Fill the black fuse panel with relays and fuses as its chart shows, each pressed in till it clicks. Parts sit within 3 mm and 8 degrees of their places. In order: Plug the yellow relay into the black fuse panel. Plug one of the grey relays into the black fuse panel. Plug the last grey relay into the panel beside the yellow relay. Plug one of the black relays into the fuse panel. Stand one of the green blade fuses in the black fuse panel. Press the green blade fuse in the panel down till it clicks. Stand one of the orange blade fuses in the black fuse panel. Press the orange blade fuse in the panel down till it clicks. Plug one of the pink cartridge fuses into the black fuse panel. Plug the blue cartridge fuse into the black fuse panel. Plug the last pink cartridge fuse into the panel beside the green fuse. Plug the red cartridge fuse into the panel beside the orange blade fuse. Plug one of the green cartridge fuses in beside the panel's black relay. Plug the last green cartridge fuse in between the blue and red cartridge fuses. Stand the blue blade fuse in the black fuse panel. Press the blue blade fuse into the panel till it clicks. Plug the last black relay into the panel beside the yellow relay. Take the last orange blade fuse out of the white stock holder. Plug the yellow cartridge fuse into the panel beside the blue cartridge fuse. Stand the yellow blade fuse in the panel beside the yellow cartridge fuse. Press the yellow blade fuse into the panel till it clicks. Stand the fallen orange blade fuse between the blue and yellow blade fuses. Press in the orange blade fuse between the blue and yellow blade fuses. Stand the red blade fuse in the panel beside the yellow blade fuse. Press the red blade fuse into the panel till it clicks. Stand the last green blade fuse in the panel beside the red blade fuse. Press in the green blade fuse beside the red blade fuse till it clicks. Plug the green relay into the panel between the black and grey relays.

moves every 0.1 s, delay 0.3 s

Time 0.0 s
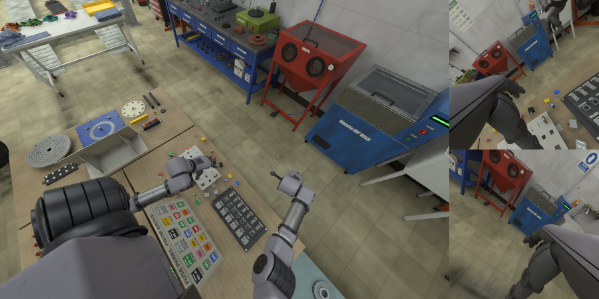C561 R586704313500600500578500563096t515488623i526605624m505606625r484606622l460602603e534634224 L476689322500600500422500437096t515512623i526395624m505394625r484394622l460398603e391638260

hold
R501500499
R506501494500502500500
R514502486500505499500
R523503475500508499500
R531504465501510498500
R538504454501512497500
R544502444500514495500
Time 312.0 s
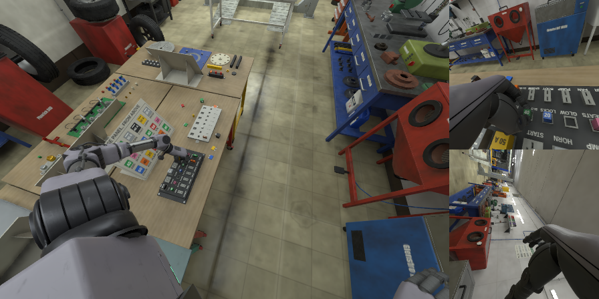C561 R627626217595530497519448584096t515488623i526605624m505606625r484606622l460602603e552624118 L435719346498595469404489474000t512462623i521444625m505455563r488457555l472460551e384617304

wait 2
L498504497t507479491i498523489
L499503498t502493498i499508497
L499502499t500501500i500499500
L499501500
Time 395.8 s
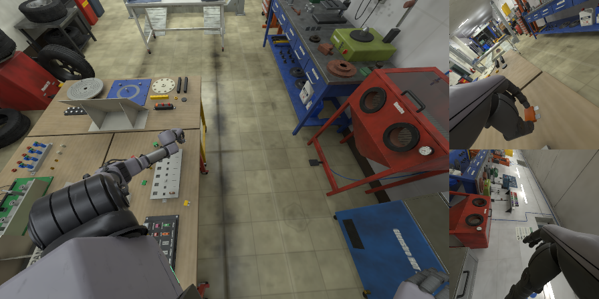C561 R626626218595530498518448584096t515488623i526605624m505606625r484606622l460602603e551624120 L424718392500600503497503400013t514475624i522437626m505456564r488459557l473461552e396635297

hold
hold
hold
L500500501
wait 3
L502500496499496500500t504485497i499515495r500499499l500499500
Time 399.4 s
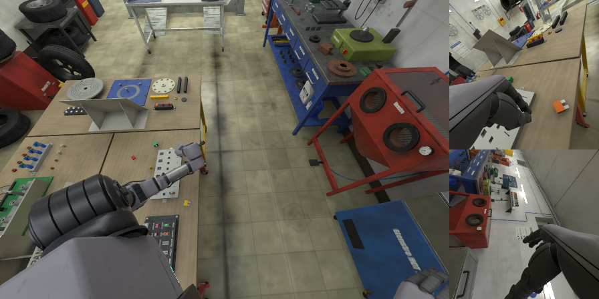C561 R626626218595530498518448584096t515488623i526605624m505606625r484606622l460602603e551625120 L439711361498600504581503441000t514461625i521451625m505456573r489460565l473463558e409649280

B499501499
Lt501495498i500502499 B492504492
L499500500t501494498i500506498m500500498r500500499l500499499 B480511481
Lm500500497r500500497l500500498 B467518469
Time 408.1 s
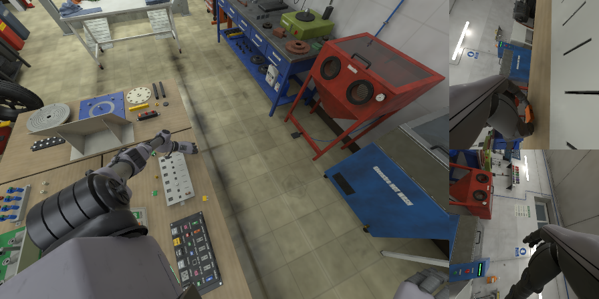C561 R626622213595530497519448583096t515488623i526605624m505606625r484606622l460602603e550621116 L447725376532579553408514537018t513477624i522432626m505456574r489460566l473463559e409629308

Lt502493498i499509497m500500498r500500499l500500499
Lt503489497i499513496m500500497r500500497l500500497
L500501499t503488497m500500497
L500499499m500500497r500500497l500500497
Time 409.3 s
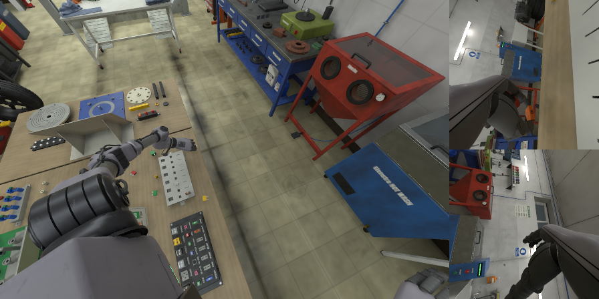C561 R626622213595530497519449584096t515488623i526605624m505606625r484606622l460602603e550621116 L447716376532579552408513536014t514474624i522435626m505456566r489459559l473462554e397623306

Lm500500501r500500501
hold
B499494504
L500500500 B497483511
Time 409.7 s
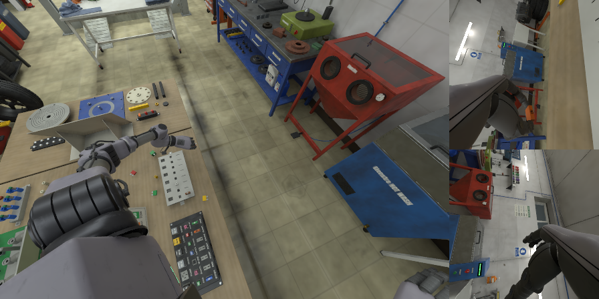C561 R626622213595530497519449584096t515488623i526605624m505606625r484606622l460602603e550621116 L448710376532579552408514536014t514474624i522435626m505456566r488458558l473461553e391617307

B494470518
B491460524
B489451530
B488442536
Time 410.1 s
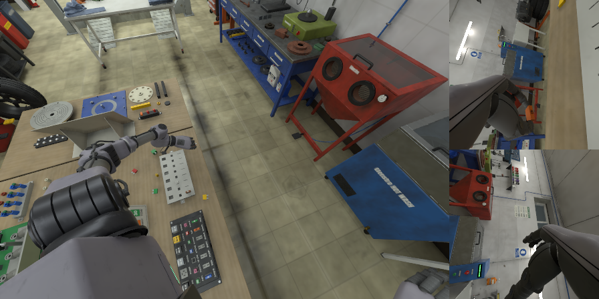C561 R626623213595530498518448584096t515488623i526605624m505606625r484606622l460602603e550622115 L446711373532579553407514535014t514474624i522435626m505456566r488458559l472461553e391619305

B488437539
B487433541
B487435540
B487437539
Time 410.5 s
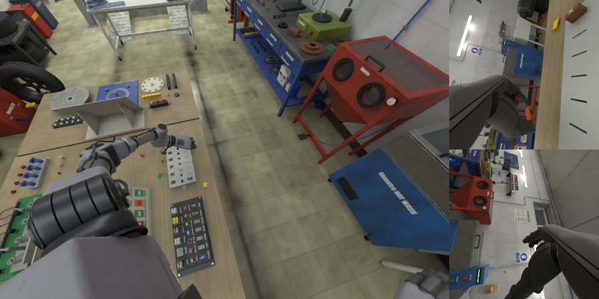C561 R630622215595530499517448584096t515488623i526605624m505606625r484606622l460602603e554621117 L448710373531579553407514534014t514474624i522435626m505456566r488458559l472461553e394618307

B488440537
B489448532
B491457527
Lt500495499 B493466522
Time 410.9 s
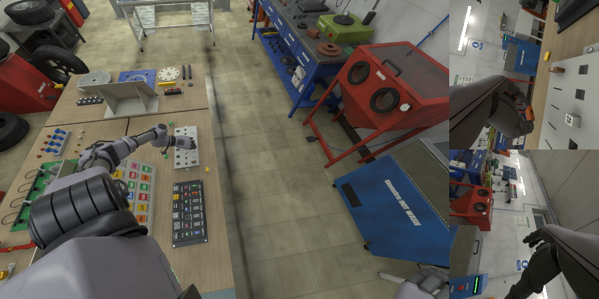C561 R627623212595530498518449584096t515488623i526605624m505606625r484606622l460602603e550622114 L446711371532579553407514535014t514474624i522435626m505456566r488458559l472461553e391618305

B496478514
B498491506
hold
hold
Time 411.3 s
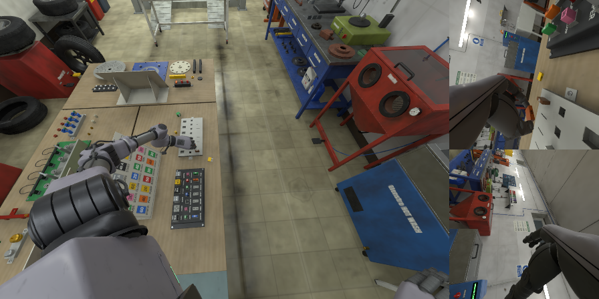C562 R628623214595530498518449584096t515488623i526605624m505606625r484606622l460602603e552623117 L447712374532579553407514535014t513474624i522435626m505456566r488458559l472461553e392619306

hold
hold
hold
hold
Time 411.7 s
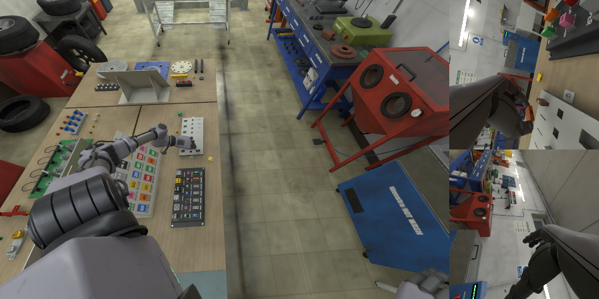C561 R624624215595530497519448584096t515488623i526605624m505606625r484606622l460602603e549623116 L445712375532579553408514536014t513474624i522435626m505456566r488458559l472461553e389620306

L503498493496500500500t501493498i500507498l500500501
L507496485491500500500t501489498i499511497m500499499r500500499l500500499
L510494477486500501500t501488497m500499498r500499498
L513492473484500501500i499512497m500499498l500499498
L515491469482499501500t503488498m500500498r500499498
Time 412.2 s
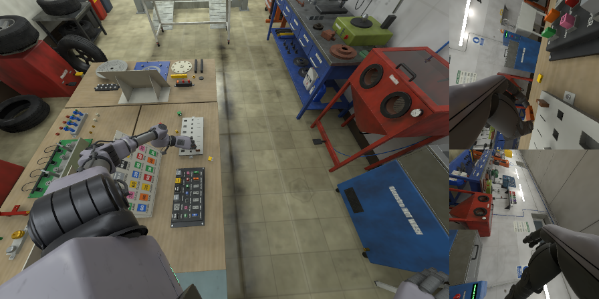C561 R624624215595530497519448584096t515488623i526605624m505606625r484606622l460602603e549623116 L445712374532580551408515535013t513474624i522435626m505456566r488458559l472461554e388619306

L515492467481499502500t504488497i499513496l500499499
L514493467481499502500t504485496i499515494m500500499
L514492466481498502500t504482495i499518493
L514491465481498503500t504479494i498519493
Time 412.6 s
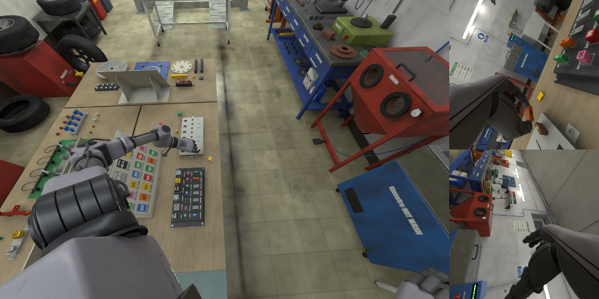C561 R624624215595530497519448584096t515488623i526605624m505606625r484606622l460602603e549623116 L450709362531590532407521531013t511473624i522436626m505455564r488457557l472460552e384615305

L513492464481498503500t504477493i498521492
L513492464482497504500t505474491i498523490
L511493464482497504500m500500499
L509493464482497504500t507475492
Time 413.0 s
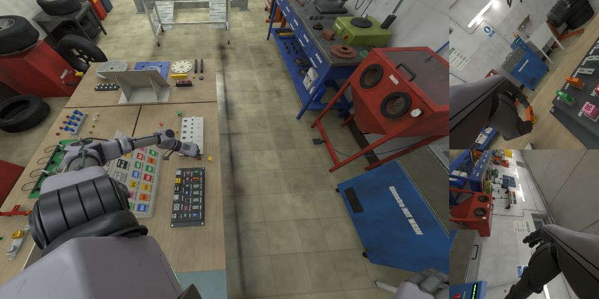C561 R624624215595530497519449584096t515488623i526605624m505606625r484606622l460602603e549623116 L456706347527596508406524522012t511473624i522437625m505455563r488457556l472460551e381613305

L508494464482497505500t504490497i499510496
L506495465483496505500t502512505i501487506m500501512r500503510l501503508
L503497478489497503500t502508504i501491505
L500499491t501503503i500495504
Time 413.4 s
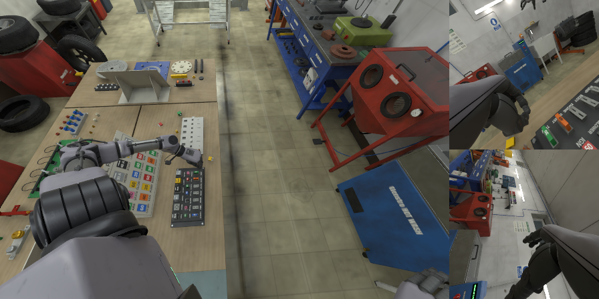C561 R624624215595530497519448584096t515488623i526605624m505606625r484606622l460602603e549623116 L460703331521596483403523512000t513457620i521451620m505455563r488457556l472460551e379612303

Lt500497501i500502501
Lt500496500i499505500
L500500500t500499500
L499501504501502500500t500505500i500495500
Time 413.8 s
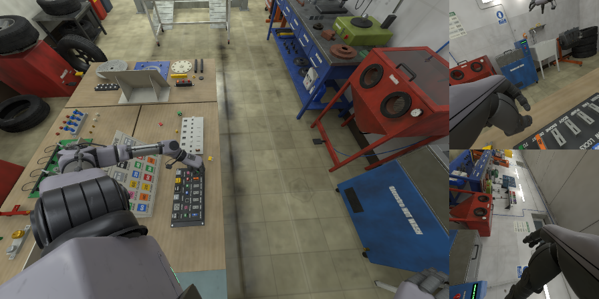C561 R624624215595530497519448584096t515488623i526605624m505606625r484606622l460602603e549623116 L462701321518593469402520504001t515465624i521442625m505456574r489460566l473463559e378613300

L497502510503506501500t500509500i501490500
L494504517506509501500t500512500i501487500
L492505522507512501500t500512500i501488500
L491506525508514502500t500509500i501491500
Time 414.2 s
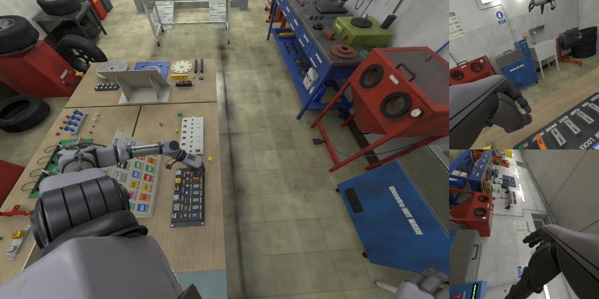C561 R624624215595530497519449584096t515488623i526605624m505606625r484606622l460602603e549623116 L461702321517594469402520506000t515463624i521446626m505456574r489460566l473463559e379613301

L491506527509515502500
L490506527509515502500
L490506527509515502500
L491506527508515502500
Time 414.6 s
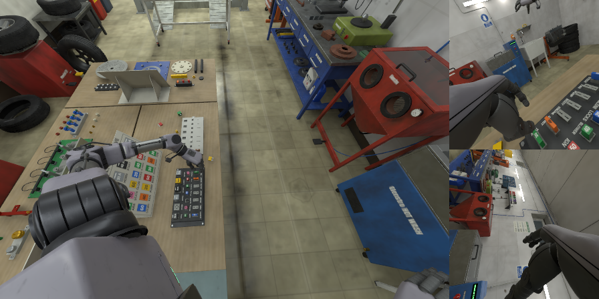C561 R624624215595530497519449584096t515488623i526605624m505606625r484606622l460602603e549623116 L458704330511596476404517523019t515477624i523430626m505456574r489460566l473463559e383617303

L490506528508515502500
L490506526509514502500
L490506525509514502500
L492504521507512502500
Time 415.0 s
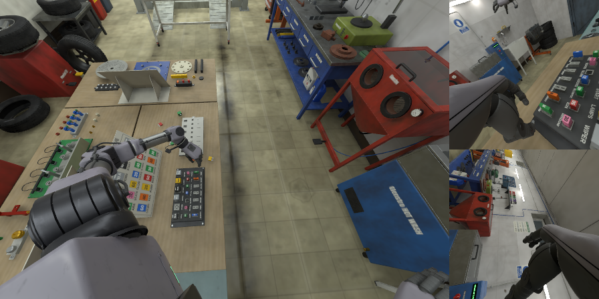C561 R624624215595530497519449584096t515488623i526605624m505606625r484606622l460602603e549623116 L454706342505599487412510546022t515479624i523428626m505456574r489460566l473463559e391622305

L495503516505509502500
L497502509503505501500
L499501503
hold
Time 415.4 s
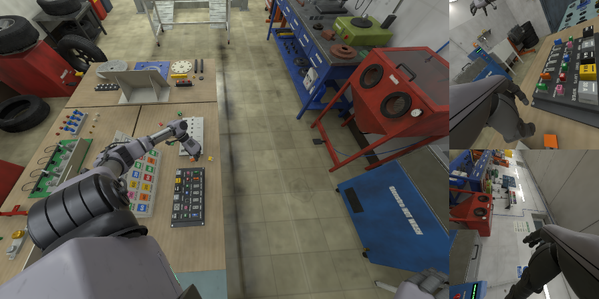C561 R624624215595530497519449584096t515488623i526605624m505606625r484606622l460602603e549623116 L450709352502600496421503561022t515479624i523428626m505456574r489460566l473463559e399626308

hold
hold
hold
hold
B499501498
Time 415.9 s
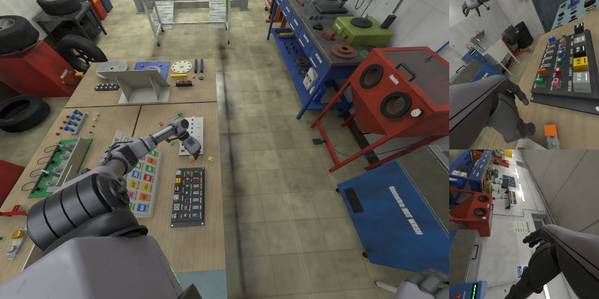C561 R624624215595530497519448584096t515488623i526605624m505606625r484606622l460602603e549623116 L449709355500600500425500566022t515479624i523428626m505456574r489460566l473463559e401627309

B492504488
L499500500 B480511471
B468518453
B460523440
B457525434
B458524436
